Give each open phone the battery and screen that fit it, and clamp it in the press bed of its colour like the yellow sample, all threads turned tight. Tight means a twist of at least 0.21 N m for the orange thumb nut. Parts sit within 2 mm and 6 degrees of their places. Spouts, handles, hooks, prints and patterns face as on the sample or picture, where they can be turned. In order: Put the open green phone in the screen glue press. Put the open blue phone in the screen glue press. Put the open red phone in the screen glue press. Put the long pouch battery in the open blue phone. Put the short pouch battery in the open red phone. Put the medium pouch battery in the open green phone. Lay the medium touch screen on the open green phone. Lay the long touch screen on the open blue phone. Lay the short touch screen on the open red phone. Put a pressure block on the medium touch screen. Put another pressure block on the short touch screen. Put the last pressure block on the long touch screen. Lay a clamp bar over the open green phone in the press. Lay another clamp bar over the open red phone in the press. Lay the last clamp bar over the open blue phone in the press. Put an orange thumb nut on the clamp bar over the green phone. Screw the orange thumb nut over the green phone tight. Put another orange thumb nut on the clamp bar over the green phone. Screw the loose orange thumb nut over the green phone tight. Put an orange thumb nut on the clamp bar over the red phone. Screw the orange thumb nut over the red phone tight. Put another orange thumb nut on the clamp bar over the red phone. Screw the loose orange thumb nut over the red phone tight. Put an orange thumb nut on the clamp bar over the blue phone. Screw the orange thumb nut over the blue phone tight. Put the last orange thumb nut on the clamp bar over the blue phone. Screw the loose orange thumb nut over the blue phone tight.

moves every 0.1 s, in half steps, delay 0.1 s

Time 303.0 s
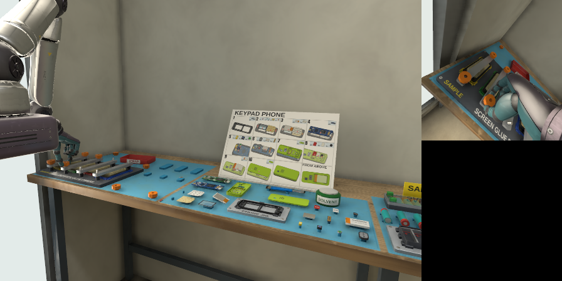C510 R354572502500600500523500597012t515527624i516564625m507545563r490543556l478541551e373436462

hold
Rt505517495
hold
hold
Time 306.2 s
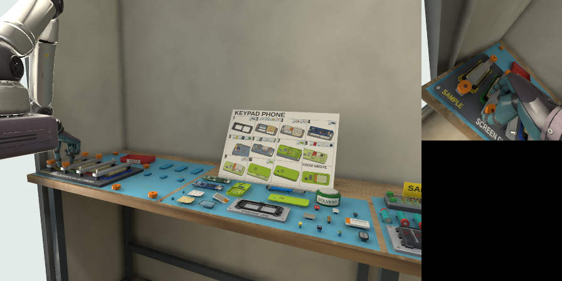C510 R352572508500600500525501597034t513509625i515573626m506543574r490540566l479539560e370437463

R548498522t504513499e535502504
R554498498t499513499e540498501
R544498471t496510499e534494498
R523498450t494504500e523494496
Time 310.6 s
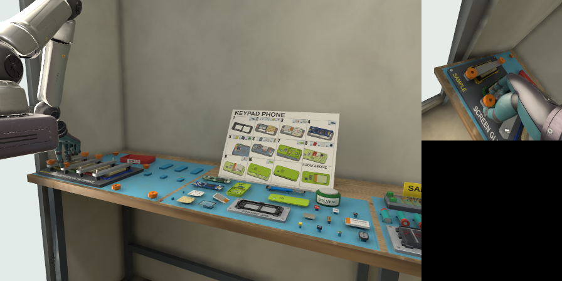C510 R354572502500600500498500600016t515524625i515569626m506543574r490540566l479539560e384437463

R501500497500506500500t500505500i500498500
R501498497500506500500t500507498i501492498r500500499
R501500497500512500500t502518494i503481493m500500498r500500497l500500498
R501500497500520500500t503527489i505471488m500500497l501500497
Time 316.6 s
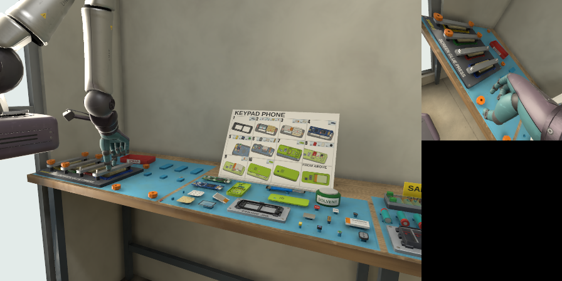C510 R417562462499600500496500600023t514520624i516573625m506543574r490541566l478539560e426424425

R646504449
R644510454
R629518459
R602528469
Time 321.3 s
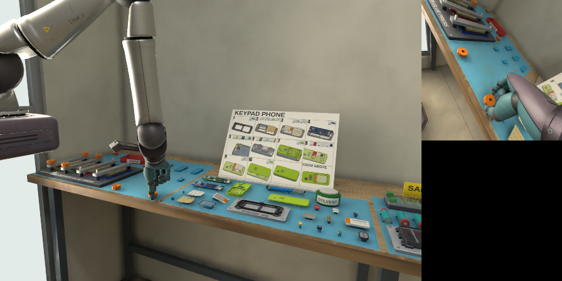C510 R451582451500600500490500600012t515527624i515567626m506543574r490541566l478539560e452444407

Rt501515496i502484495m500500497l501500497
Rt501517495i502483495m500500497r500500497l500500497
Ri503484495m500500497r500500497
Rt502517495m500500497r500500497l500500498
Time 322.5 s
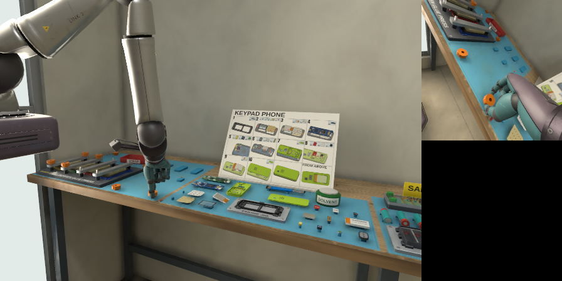C510 R451581451500600500490500600011t515528624i516565625m506544564r490542557l478542551e451443407

R484422507
R462410517500494500500
R432412533500482500500
R403430548500468500500e435440525
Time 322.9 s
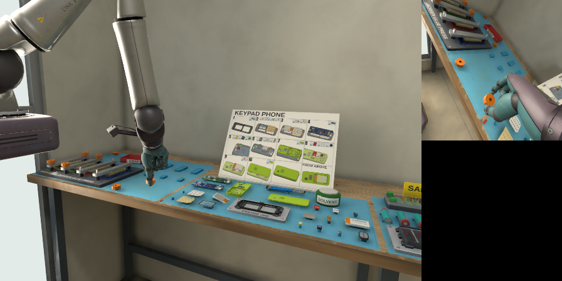C510 R448570453500600500489500599011t515528624i516565625m506544563r490542556l478542551e444434407

R384456559500456500500
R373478564500446500500
R370492566500440500500
R368496567500436500500
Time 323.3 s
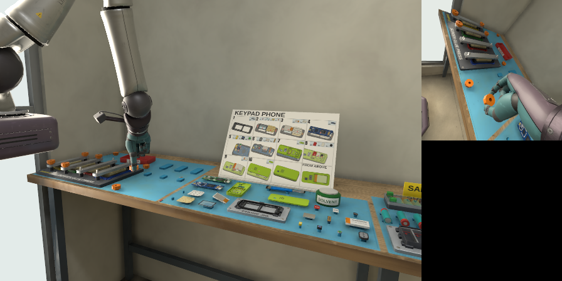C510 R431563462501600500467500594011t515528624i516565625m506544563r490542556l478542551e435427412

R366498568500434500500
R366498568500432500500e464508585
R366500568500430500500t503517495m500501499r500501499e456510588
R368500567501430502500
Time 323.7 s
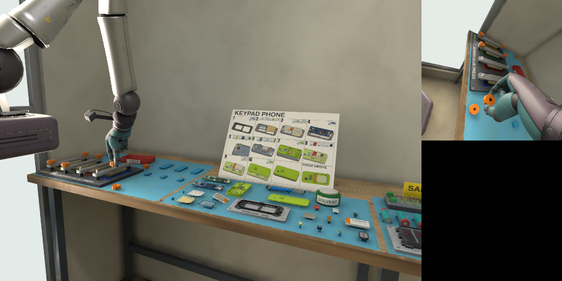C510 R411562473501600500437501577011t515528624i516565625m506544563r490542556l478542551e430427424

R367500565501432502500
R368500567500436500500
R368502567500438500500
R377506563500446500500e429524585
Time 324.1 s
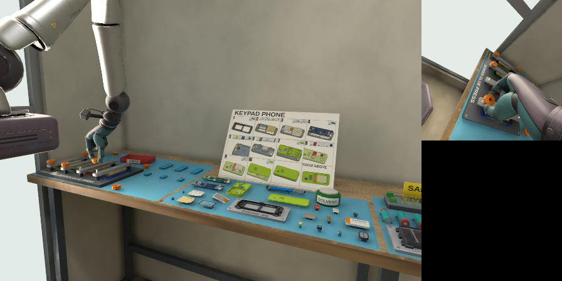C510 R391563483501600500413500550012t516528624i516565625m506545562r490543556l478542551e422429439

R392514553500456500500e443530572
R421520538500468500500
R449522523500480500500
R472518511501488502500
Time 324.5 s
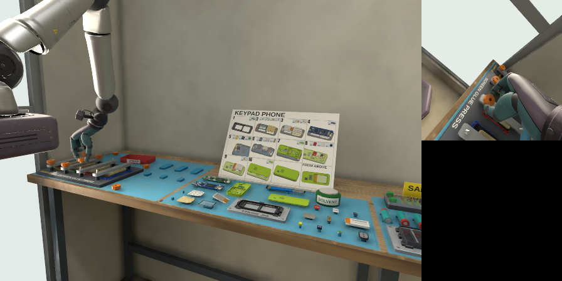C510 R375565492501600500404501528012t516528624i516565625m506545562r490543556l478542551e412432451

R488512503
hold
hold
hold
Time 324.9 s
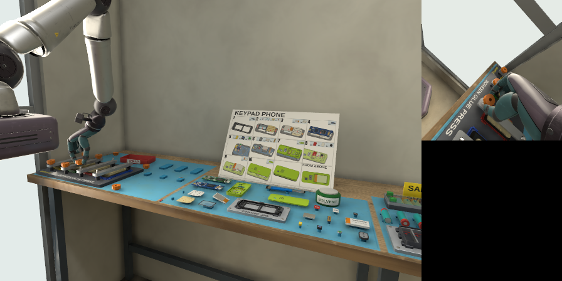C510 R373567493500600500403500525012t516528624i516565625m506545562r490543556l478542551e410435454

hold
hold
hold
R503498497
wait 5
R504504498
R504510500
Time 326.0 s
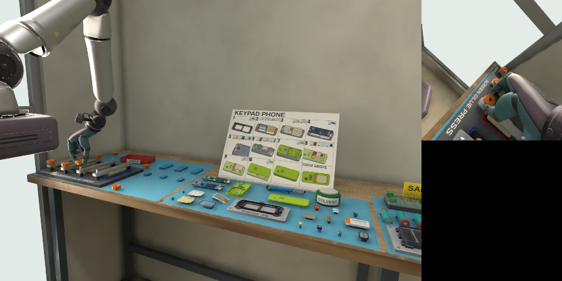C510 R373567493500600500403500525012t516528624i516565625m506545562r490543556l478542551e411435454

R504516500
R502518499
R501520497
R501518497500502500500
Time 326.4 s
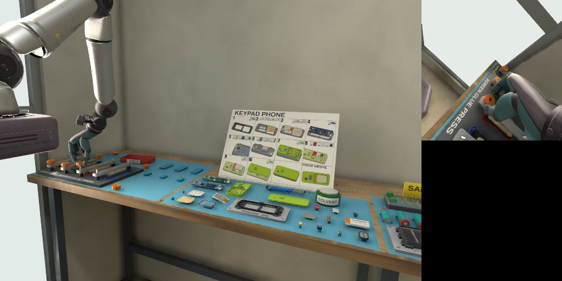C510 R374569493500600500403500525012t516528624i516565625m506545562r490543556l478542551e412437455

R502514499500516500500
R502512499500532500500
R502506499500552500500
R501500497502566499500e605528450
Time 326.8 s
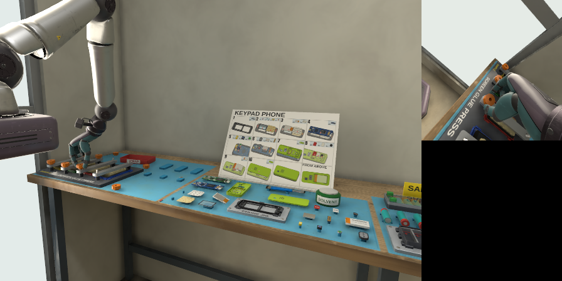C510 R374572493500600500405500531011t516529624i516565625m506545562r490543556l478542551e414439456

R500506491499568498500
R500504491497560499500e719642392
R503500492497550499500e709676385
R505496496498546501500e671678392
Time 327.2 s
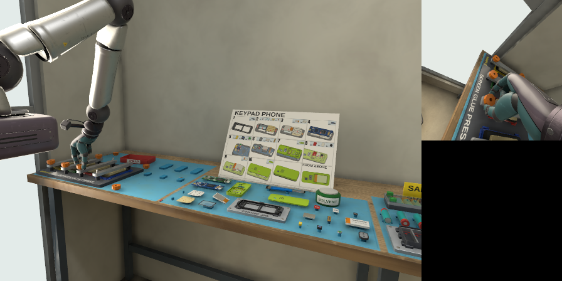C510 R373572493501600500420500560011t514528624i516565625m506545562r490543556l478542551e433446447

R504494500502544499500t507516496
R504496500503544501500
R502498499502550499500
R501500497502568499500
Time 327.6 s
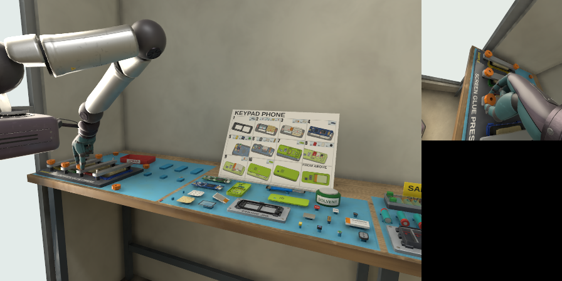C510 R374572492500600499436501577011t515530624i516567625m506545562r490543556l478542551e455471433

R499498498502580499500t503514496
R499498498502582499500
R500496500503570501500
R500498500502550499500
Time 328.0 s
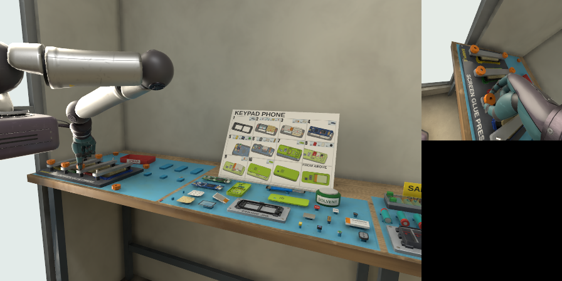C510 R374572492500600499467501594011t516530624i516567625m506545562r490543556l478542551e459491428

R499498498502532499500
R499498498502518499500
hold
hold
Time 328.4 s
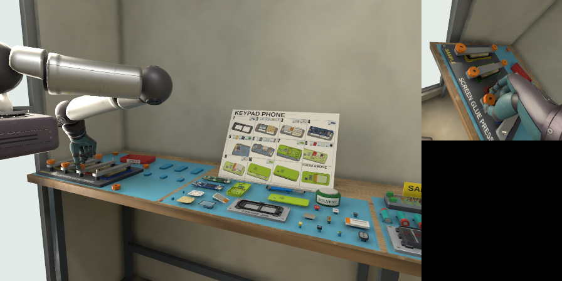C510 R374572493500600500489500599011t517530624i516567625m506545562r490543556l478542551e458499430

hold
hold
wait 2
Rt500508498i500490497
Rt500501500i500499500
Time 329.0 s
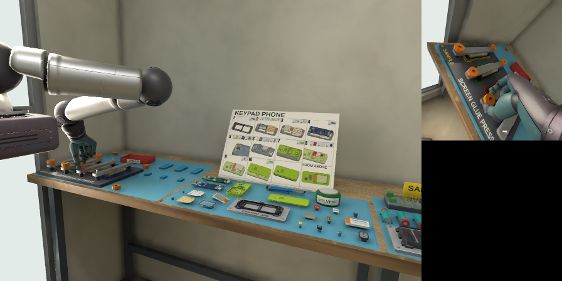C510 R374572493500600500491500600011t517529624i516567625m506545562r490543556l478542551e458499430

Rt500498500i500502500
Rt500496500i501504500
Rt500493500i501506500m500499502r500499502l500499501
Rt499493500i500505500m500499506r500499504l500498504
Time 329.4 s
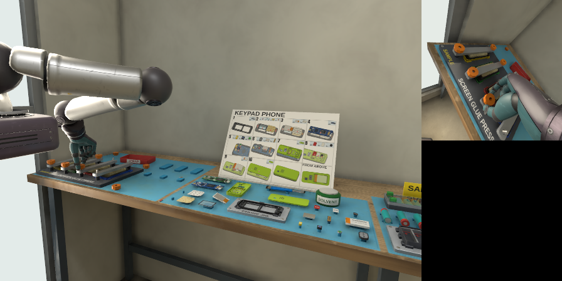C510 R374572493500600500491500600016t517526624i516570625m506545562r490543556l478542551e458499430

Ri499502500m500500507r500498507l501497504
Rt499498500m500500506l501499505
R499500503m500500505r500500502
R497500512t499500500m500499504r500500502l500500503
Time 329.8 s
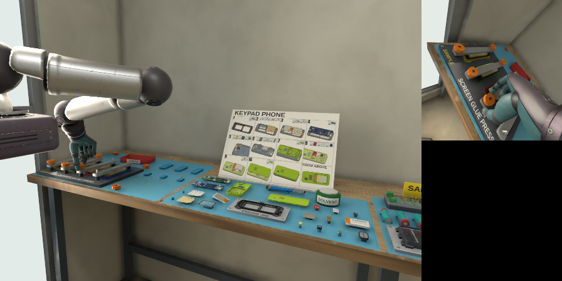C510 R374572493500600500491500600023t516520624i515573625m506544570r490541562l479539556e458499430

R488500521m500499503r500500502
R472500526r500499503l500500502
R466500531m500500501r500500502
R472498544
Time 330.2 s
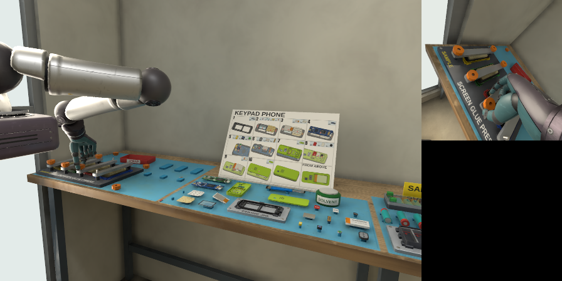C510 R372572496500600500491500600026t514517625i515573625m506543574r490540565l478539559e457499433

R486498552t502506500
R511498552t501510499
R533500540t498512499
R549500515t495510499
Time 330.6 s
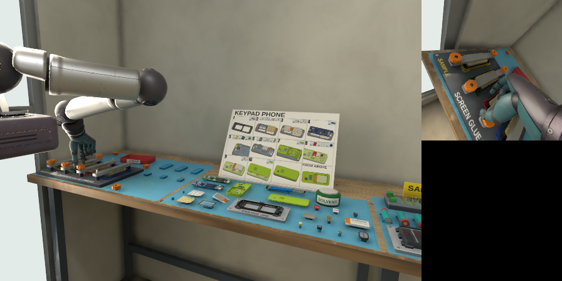C510 R369572502500600500491500600026t521517625i515573625m506543574r490540566l478539559e453500439

R552498489t492506499
R539500460t492501500
R517500446t494497500
R490500445t497494501e508514479
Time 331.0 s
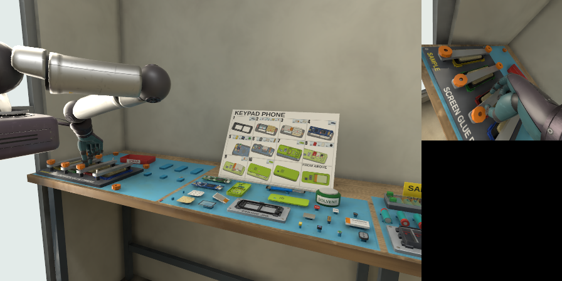C510 R376572502500600500491500600014t513529623i515573625m506543574r490540566l478539559e456497434

R468500459t500492501e494522505
R452500482t503491501e481526531
R449500508t507492501
R458500532t510497501
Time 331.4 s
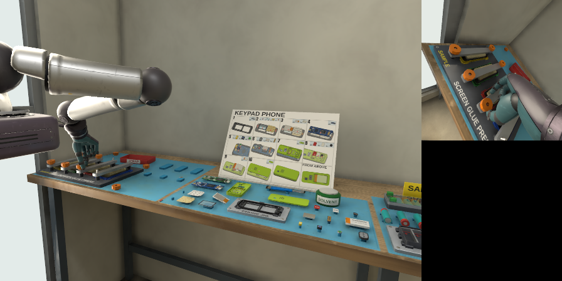C510 R373572496500600500491500600026t505517624i515573625m506543574r490540566l478539559e457499432

R480500548t512504501
R506498552t510511500
R532498541t504515500
R548498518t498515499
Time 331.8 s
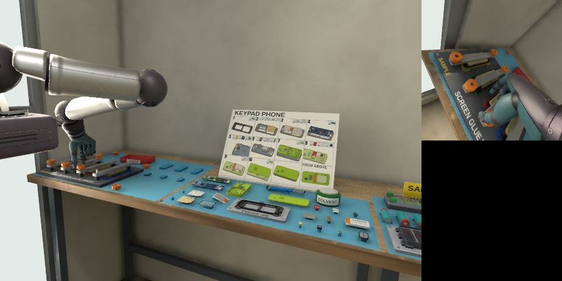C510 R370572502500600500491500600029t522514625i515573625m506543574r490540566l478539559e453500439

R550498490t496510499
R541500464t494504499
R518500448t492498500
R492502444t491492502e510512478
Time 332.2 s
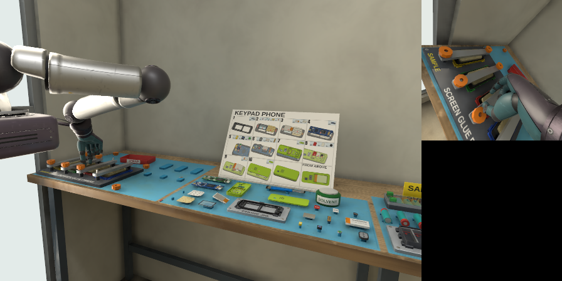C510 R376572502500600500491500600010t521533622i515573625m506543574r490540566l478539559e456498434

R469502455t494487503e495520504
R450502477t499483503e483526530
R447502504t504484503e474524545
R455500531t509490502
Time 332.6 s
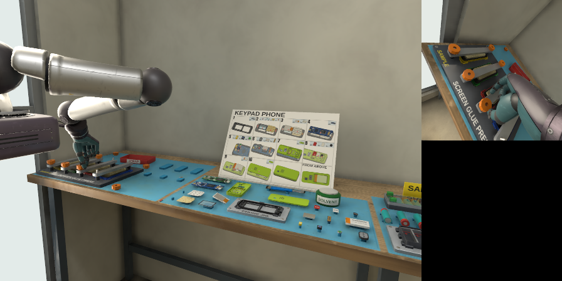C510 R374572496500600500491500600024t503519623i515573625m506543574r490540566l478539559e457499432

R478500549t512499501
R507500554t512508501
R531498543t508515500
R548498520t501518499
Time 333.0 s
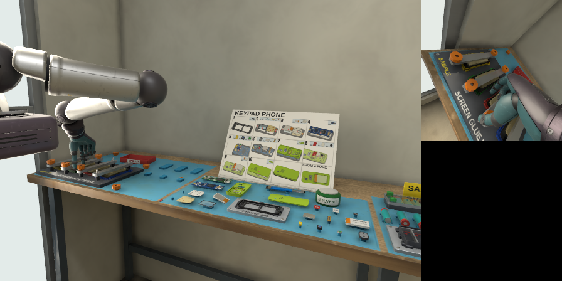C510 R369572502500600499491501600037t522506625i515573625m506543574r490540566l478539559e453501438

R553498491t498516499
R545498464t492511499
R522498446t492503500
R493500442t490495501
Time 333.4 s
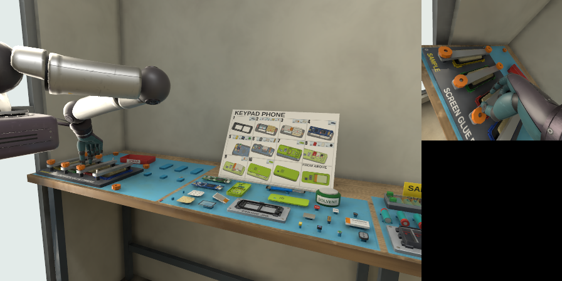C510 R376572502500600500491500600010t524533622i515573625m506543574r490540566l478539559e456498434

R468502453t490488502e495520504
R447502476t494481504e482524532
R442502502498494501500t500478504e473522547
R446502527498488501500t507479504
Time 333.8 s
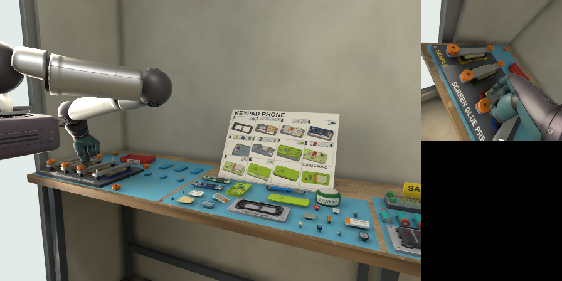C510 R374572497501600500491500600014t501529621i515573625m506543574r490540566l478539559e457500432

R464500543501480502500t515489503
R491500552501478502500t519502503
R515498544501476502500t519514502
R533498529503474501500t518524502
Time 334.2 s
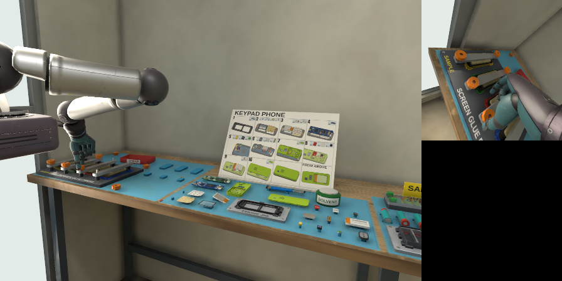C510 R370572501501600499481501598050t508493623i515573625m506543574r490540566l478539559e454499438

R538498507503474501500t513533501
R535500484503474501500t506538499
R522498466503478501500t501543497
R507498453t498543495
